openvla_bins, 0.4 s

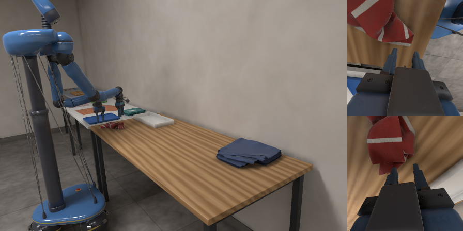R -482 -9 2243, 5 97 24, 22 -25 94, 40. L -674 40 2251, 5 97 24, -83 18 -52, 40. Base. Camera 628, -5 -97 -24

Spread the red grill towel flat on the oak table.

128 128 129 128 128 128 109 129 134 130 128 128 128 91 128 128 128
